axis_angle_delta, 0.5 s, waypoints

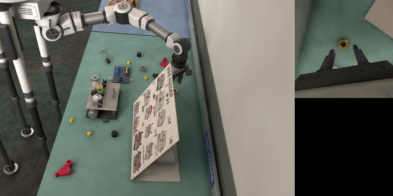R 867 -123 60, 0 0 -100, -71 -71 0, 52. Base. Camera 712 -1241 1016, 1 72 -69, 100 4 7

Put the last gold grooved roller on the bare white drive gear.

position: 0.3 0.1 -4.6
base: 0.0 0.0 0.0
